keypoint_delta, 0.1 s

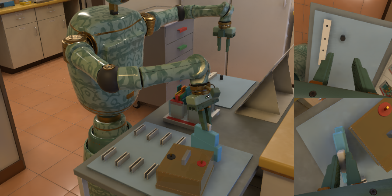R 182 578 965, 15 97 -19, -78 0 -63, 12. L 396 535 1702, 0 100 0, 81 0 -58, 36. Base. Camera 725, -2 43 90, 100 5 0

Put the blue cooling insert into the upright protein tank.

R502453515487501491504501507 L500500501 B500500500
